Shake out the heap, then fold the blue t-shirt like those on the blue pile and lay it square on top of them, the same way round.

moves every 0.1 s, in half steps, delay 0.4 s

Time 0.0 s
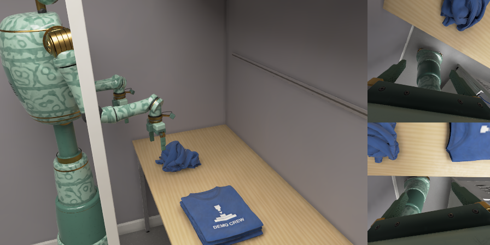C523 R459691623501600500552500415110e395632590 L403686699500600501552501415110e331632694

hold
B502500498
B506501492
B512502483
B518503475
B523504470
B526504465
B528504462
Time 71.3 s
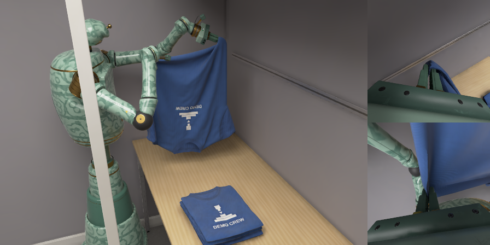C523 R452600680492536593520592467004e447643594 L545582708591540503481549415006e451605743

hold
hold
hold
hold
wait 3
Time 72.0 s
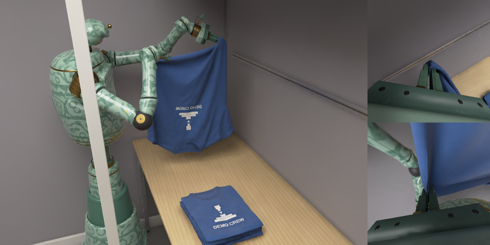C523 R452600680492536593520592467004e447643594 L545582708591540503481549415006e451605743

hold
hold
hold
hold
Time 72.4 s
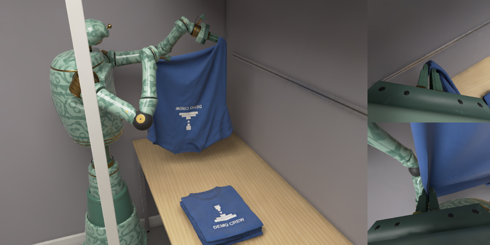C523 R452600680492536593520592467004e447643594 L545582708591540503481549415006e451605743

hold
hold
hold
hold
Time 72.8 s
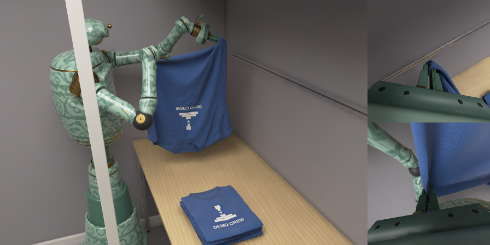C523 R452600680492536593520592467004e447643594 L545582708591540503481549415006e451605743

hold
hold
hold
hold
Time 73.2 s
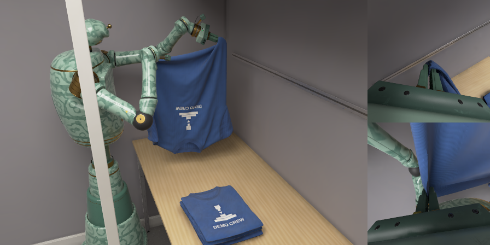C523 R452600680492536593520592467004e447643594 L545582708591540503481549415006e451605743

hold
hold
hold
hold
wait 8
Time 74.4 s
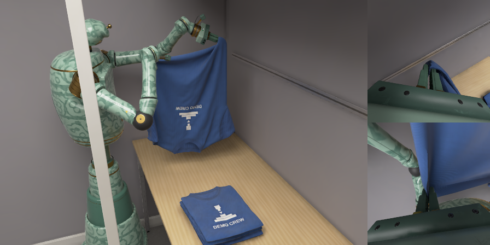C523 R452600680492536593520592467004e447643594 L545582708591540503481549415006e451605743

hold
hold
hold
hold
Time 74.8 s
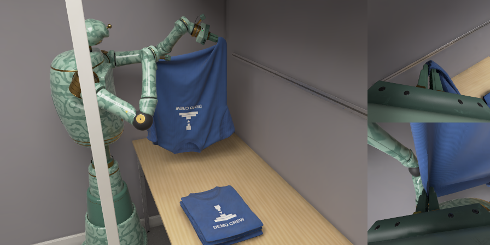C523 R452600680492536593520592467004e447643594 L545582708591540503481549415006e451605743

hold
hold
hold
hold
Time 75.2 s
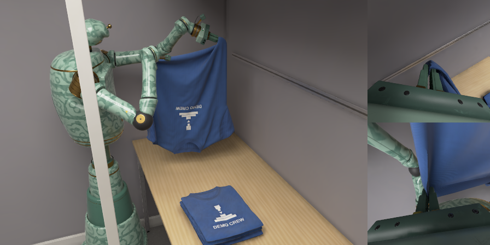C523 R452600680492536593520592467004e447643594 L545582708591540503481549415006e451605743

hold
hold
hold
hold
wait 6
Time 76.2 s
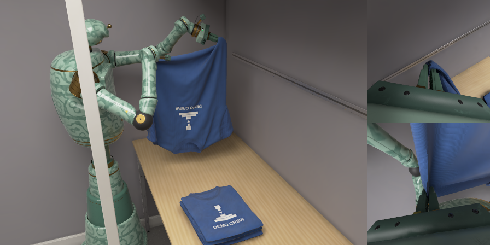C523 R452600680492536593520592467004e447643594 L545582708591540503481549415006e451605743

hold
hold
hold
hold
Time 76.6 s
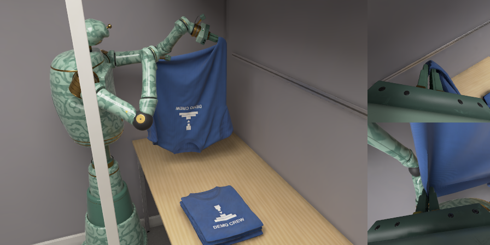C523 R452600680492536593520592467004e447643594 L545582708591540503481549415006e451605743

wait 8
L498500499
hold
Re493500501 Le499498506
hold
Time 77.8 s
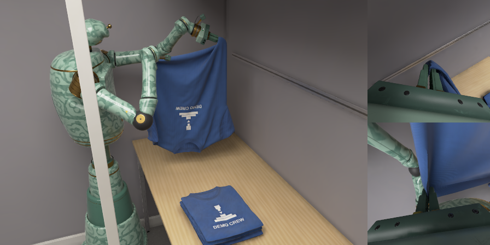C523 R452600680492536593520592467004e447643594 L545582708591540503481549415006e451605743

Re487500500 Le498494508
Re485500499 Le498496508
R500500500e482498500 L499498502e498492508
Re480498499 Le496494507
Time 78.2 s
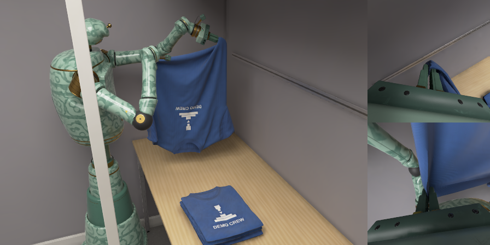C523 R452600680492535593520592467004e447643594 L545582707592540503481549415006e451604743

Re479496498 Le496492507
Re476496499 L498500499e495490509
Re473494500 Le495488509
Re471492499 L498500499e495488509
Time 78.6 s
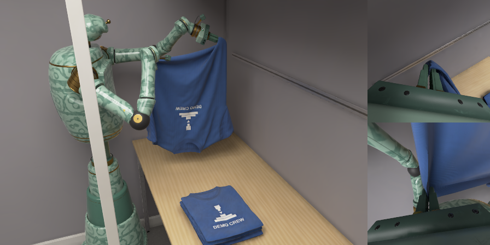C523 R452600680492535593520592467004e444642594 L545582708592540503481549415006e451603744

Re470492501 Le495486511
Re470492501 Le495486511
Re470490501 Le494486508
Re469488500 Le495486506
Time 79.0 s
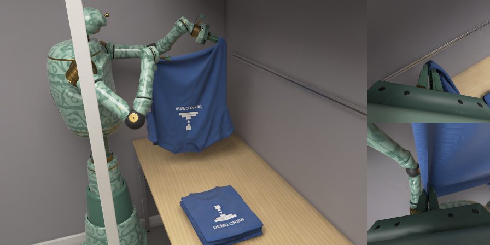C523 R452600680492535593520592467004e437641594 L545583707592540503481549415006e450600746

Re468486502 Le494484508
Re468486502 Le494482508
Re468486502 Le494484508
Re468484502 Le492484507
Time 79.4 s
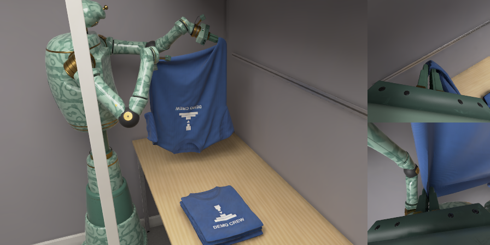C523 R453600680492536593521592467004e431638594 L545583707592540503481549415006e448597748

R497498501e467482503 Le492482507
Re464482504 Le492480507
Re464480504 L497498501e493480505
Re466478505 Le493478505
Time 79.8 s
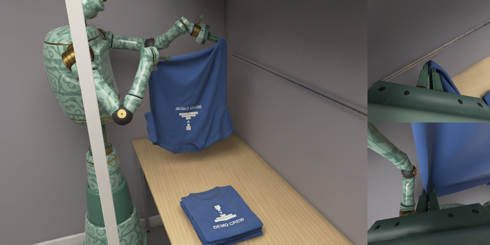C523 R453600680492536593521592467004e424635594 L545583708592540503481549415006e447593749

Re466478505 Le493478505
Re470480505 Le494480504
R498498499e476484503 Le494484504
Re483486503 Le495488502
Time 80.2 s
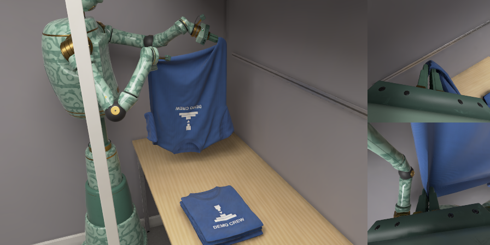C523 R452600680492536593521592467004e417631596 L545583708591540503481549415006e445588751

Re486488502 Le497490501
Re487490503 Le497490501
L498496499
hold
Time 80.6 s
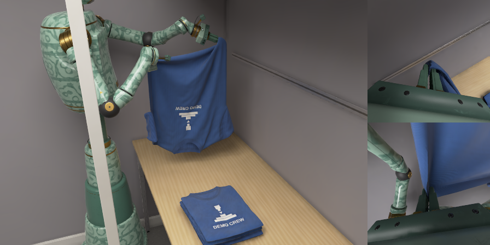C523 R452600680492536593521592467004e412627597 L545583708592540503481549415006e444585751

Re496496500 Le500496500
L500496500
hold
hold
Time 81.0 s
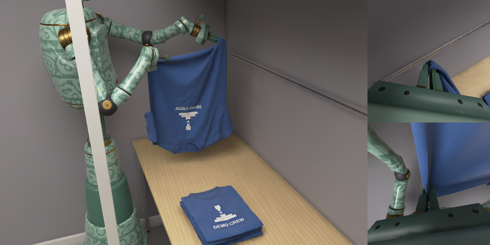C523 R452600680492536593521592466004e410625597 L545583708591540503481549415006e443583751

hold
hold
hold
hold
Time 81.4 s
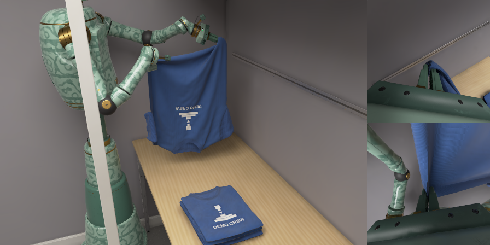C523 R452600680492536593521592466004e409625597 L545582708592540503481549415006e443583751

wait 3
R495498515 L493500514498496504500
R488498532502500501500 L488500532495492509500
R482498554 L482502554493486514500
R477500567e497512555 L476504569490482520500
R476500573e495514563 L475504572489480521500
R476502573e492512563 L475504572489478521500
R477502571e490508560 L475504572491478522500
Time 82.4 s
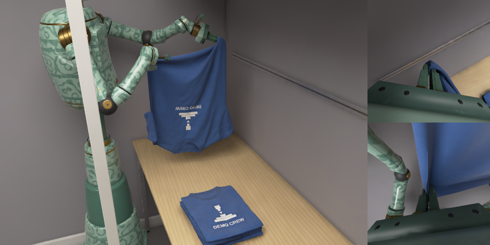C523 R451600683491535593520592467004e410625599 L544582710590543505482547414006e443583753

R475504571e485506560 L475504572491478522500
R475504571e484504559 L475504572491478522500
R476504573e481504560 L474504574489478521500
R476506573504500500500 L474504574489480521500
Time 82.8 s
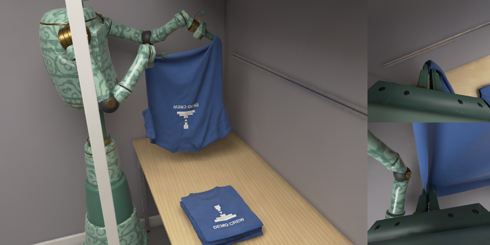C523 R447600698491535593520592467004e409628612 L539584725582556513488538408006e442584757

R475506571508500502500e481502542 L475506572492482521500
R475508571510498503500e495498522 L475508572492482521500
R476512569510496503500e507496513 L474510570491480518500
R476514569510498503500e512494508 L476514569491480518500
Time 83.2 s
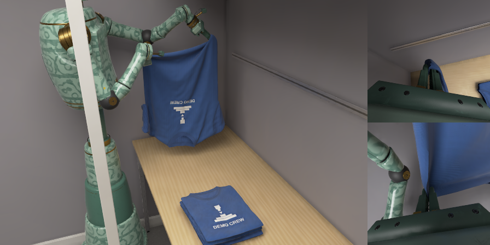C523 R442602715491535593520592467004e405629628 L533585743567571520499529404006e441582761

R476516569511498505500e514492507 L478518570493482519500
R476518569511498505500e517490511 L478518570493482519500
R476518564510498503500e519490512 L477518567491484518500
R480516553508498502500e520490510 L481514555493486514500
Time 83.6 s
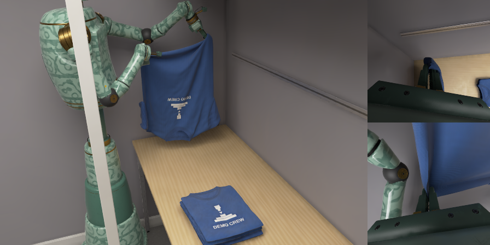C523 R437604731489529595519595474004e406628632 L528587758554581523508522403006e440581765

R486512536506498501500e520490505 L485510539495490511500
R494506517e513494502 L491504518499494506500
R498502504502500501500 L497500505
hold
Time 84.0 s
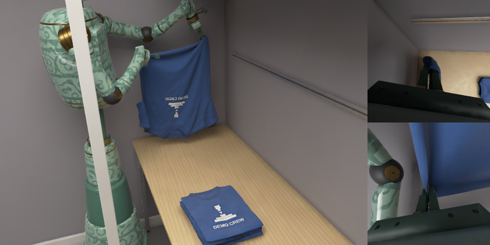C523 R432608745486522597516597480004e409625634 L523592773539589524518518403006e439579769

hold
L498498499
hold
hold
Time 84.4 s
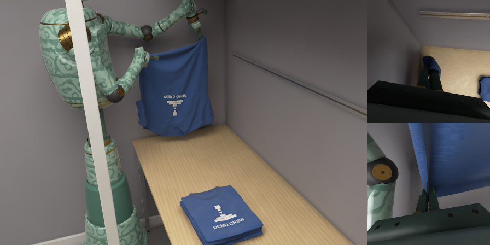C523 R431609749486520597516597482004e411625635 L522593777535591524520518404006e439578769

hold
hold
hold
hold
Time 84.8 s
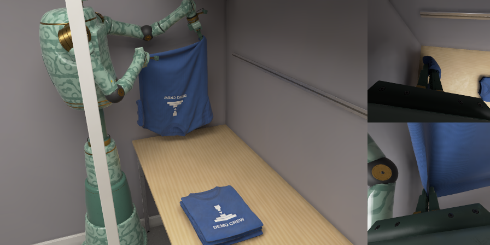C523 R431609749486520597516597482004e411625635 L522593777535591524520518404006e439578769

hold
hold
hold
hold
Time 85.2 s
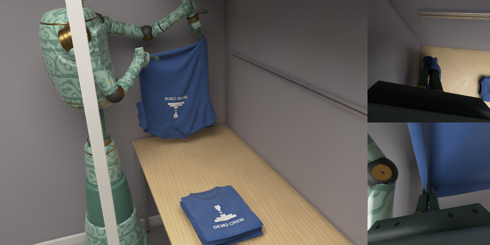C523 R431609749486520597516597482004e411625635 L522593777535591524520518404006e439578769

hold
hold
hold
hold
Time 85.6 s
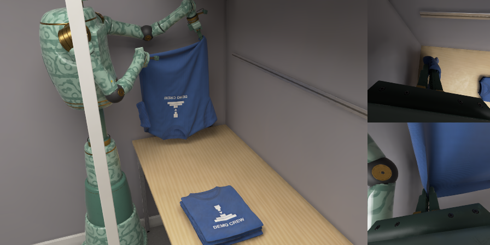C523 R431609749486520597516597482004e411625635 L522593777535591524520518404006e439578769

hold
hold
hold
hold
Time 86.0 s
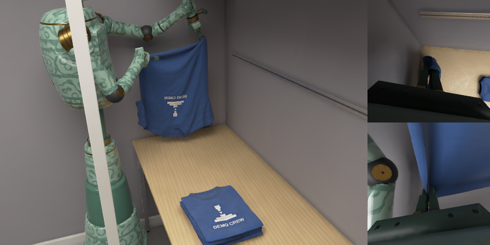C523 R431609749486520597516597482004e411625635 L522593777535591524520518404006e439578769

hold
hold
hold
hold
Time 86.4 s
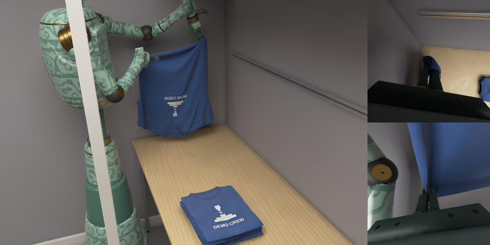C523 R431609749486520597516597482004e411625635 L522593777535591524520518404006e439578769

hold
hold
hold
hold
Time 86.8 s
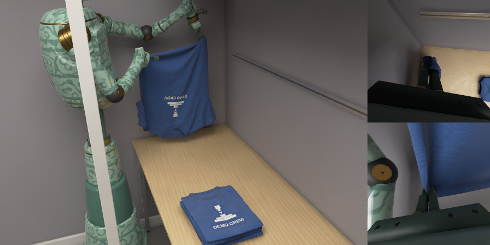C523 R431609749486520597516597482004e411625635 L522593777535591524520518404006e439578769

hold
hold
hold
hold
